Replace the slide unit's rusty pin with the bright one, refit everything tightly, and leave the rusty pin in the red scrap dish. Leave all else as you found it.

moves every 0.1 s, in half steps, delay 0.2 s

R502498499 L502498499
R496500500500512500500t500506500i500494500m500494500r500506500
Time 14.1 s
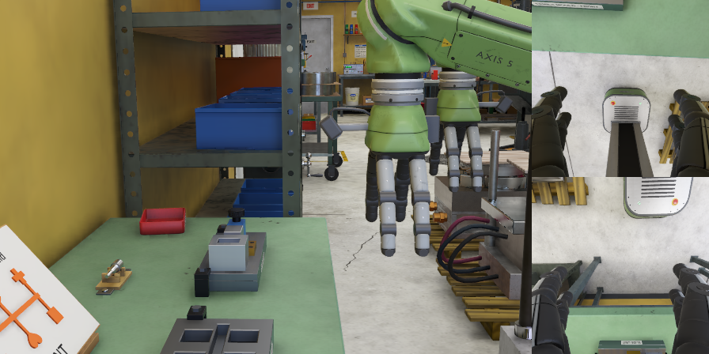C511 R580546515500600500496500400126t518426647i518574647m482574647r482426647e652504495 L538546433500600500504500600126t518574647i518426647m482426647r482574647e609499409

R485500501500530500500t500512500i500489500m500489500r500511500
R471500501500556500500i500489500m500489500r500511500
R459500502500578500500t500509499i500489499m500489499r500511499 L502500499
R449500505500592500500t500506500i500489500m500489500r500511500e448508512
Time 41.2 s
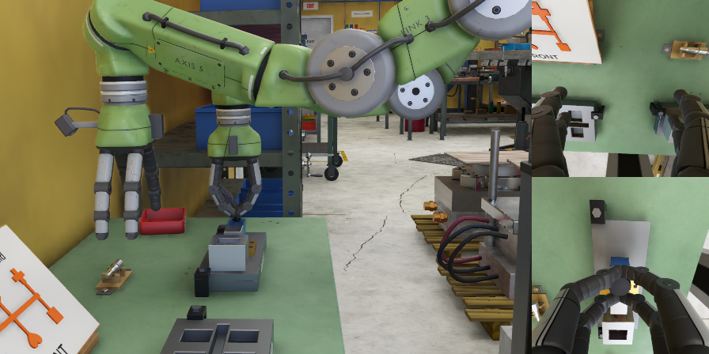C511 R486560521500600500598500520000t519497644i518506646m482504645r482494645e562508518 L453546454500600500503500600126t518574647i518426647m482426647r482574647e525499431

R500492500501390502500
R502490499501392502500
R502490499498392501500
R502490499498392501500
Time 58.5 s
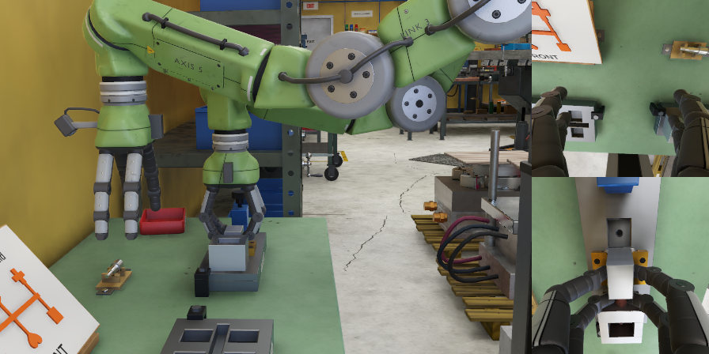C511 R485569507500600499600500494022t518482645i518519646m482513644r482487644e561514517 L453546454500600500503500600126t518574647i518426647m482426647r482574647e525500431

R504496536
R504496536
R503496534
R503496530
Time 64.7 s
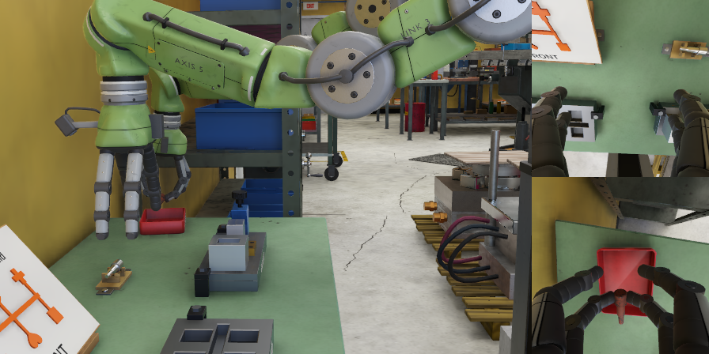C511 R442567584488599506599511512041t518472645i518529646m482513644r482487644e518496544 L453546454500600500503500600126t518574647i518426647m482426647r482574647e525500431

hold
Ri500490501
Ri500489499
hold
hold
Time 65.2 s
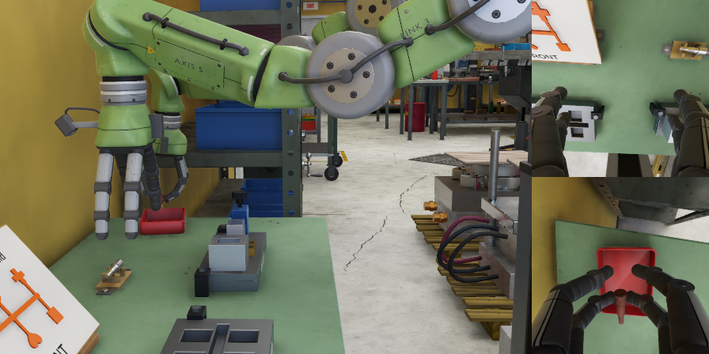C511 R442567584488599506599511512018t518486646i518520648m482513644r482487644e518497544 L453546454500600500503500600126t518574647i518426647m482426647r482574647e525500431

hold
hold
hold
hold
hold
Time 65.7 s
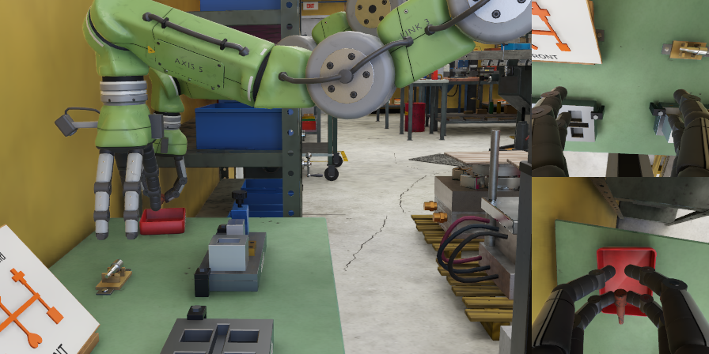C511 R442567584488599506599511512010t518487646i518513647m482513644r482487644e518497544 L453546454500600500503500600126t518574647i518426647m482426647r482574647e525500431

hold
R503496496
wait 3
R502514499
R503534501
R504542500
R502538499
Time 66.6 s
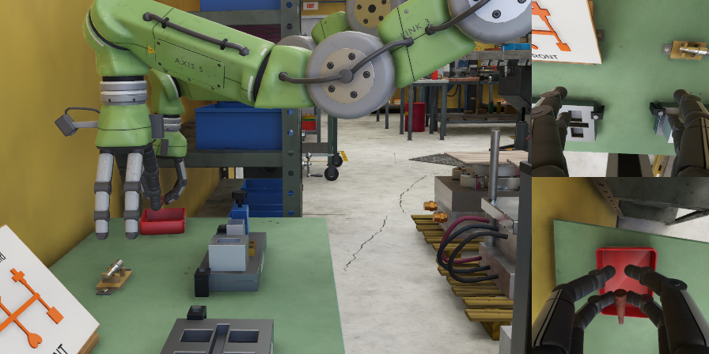C511 R442571584488599506599511512010t518487646i518513647m482513644r482487644e517497544 L453546454500600500503500600126t518574647i518426647m482426647r482574647e525500431

R504534498
R502524499
R504512498
R503502496
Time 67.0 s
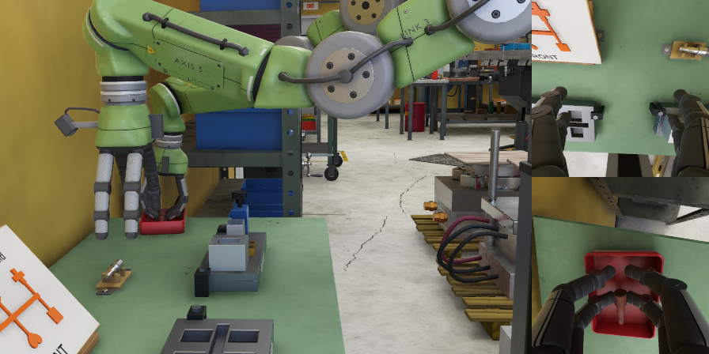C511 R442579584488599506599511512010t518487646i518513647m482513644r482487644e516497545 L453546454500600500503500600126t518574647i518426647m482426647r482574647e525500431

hold
hold
Rm500471483r500529484
Rm500489496r500511496
Rt500499500i500501500m500500501r500500501
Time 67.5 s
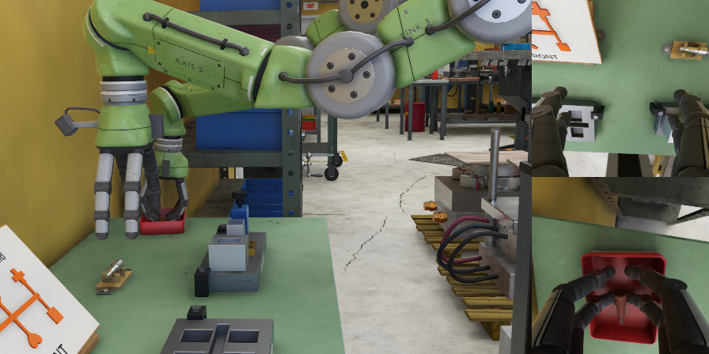C511 R442579584488599506599512512010t518487646i518513647m482513644r482487644e516497545 L453546454500600500503500600126t518574647i518426647m482426647r482574647e525500431

Rt500498500i500502500m500501500r500499500
Rt500497500i500503500m500501499r500499499
R501494497t500497500i500503500m500502499r500499499
R501474497t500497500i500503500r500498499
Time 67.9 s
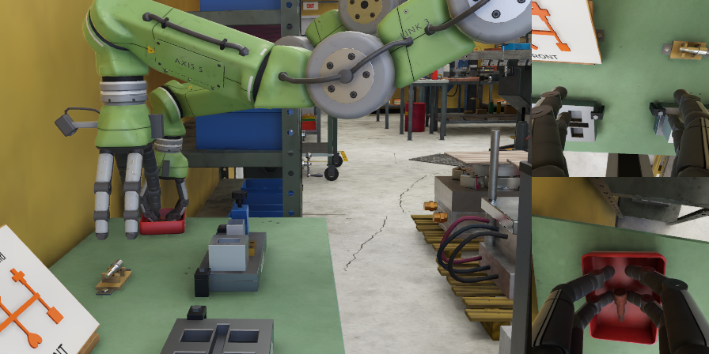C511 R442579584488599506599512512013t518485646i518514647m482515645r482484645e516497545 L453546454500600500503500600126t518574647i518426647m482426647r482574647e525500431

R501452497m500502500
R502440490t500498500i500504500m500502501r500498501
R501442478t500498500i500503500
R500458458499502498500m500502502r500499502
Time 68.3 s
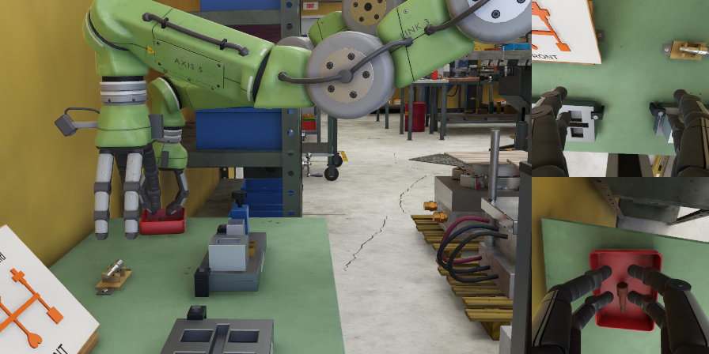C511 R442571584487599506599512512019t518482646i518517647m482517644r482482644e518497544 L453546454500600500503500600126t518574647i518426647m482426647r482574647e525500431

R497476437498504496500r500499501
R492490413497506495500r500499501
R491496396497506495500
R493500386497506495500
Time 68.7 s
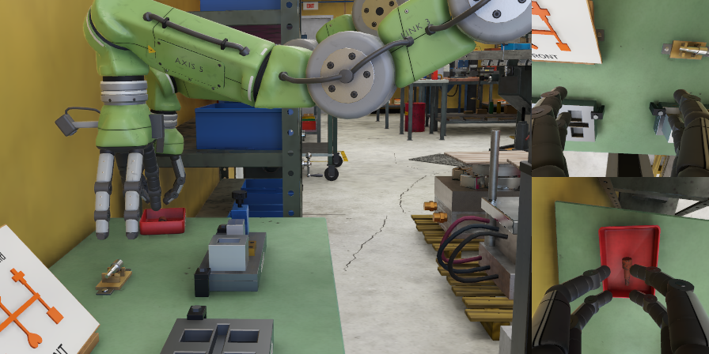C511 R441565571489599506599510509023t518481646i518520647m482519646r482481646e519499538 L453546454500600500503500600126t518574647i518426647m482426647r482574647e525500431

R492498384496508495500
R491498383496508495500
R492498384496508495500
R492498384496508495500
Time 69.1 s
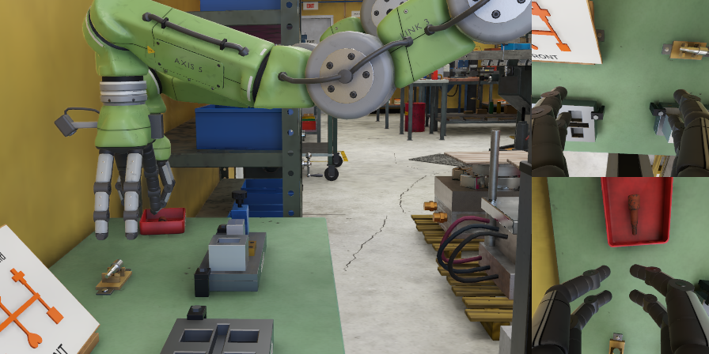C511 R439565546493600504600507503023t518481646i518520647m482519646r482480646e519500528 L453546454500600500503500600126t518574647i518426647m482426647r482574647e525500431

R490498385495506494500
R490498385495506494500
R491498387496506495500
R494500397498506496500
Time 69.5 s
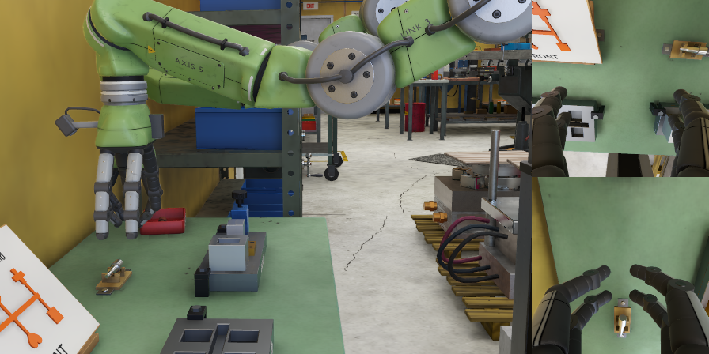C511 R436565522498600502600502498023t518481646i518520647m482519646r482480646e515499519 L453546454500600500503500600126t518574647i518426647m482426647r482574647e525500431

R495502414499504498500
R499512445497502499500
R501520473497502499500
R501516493
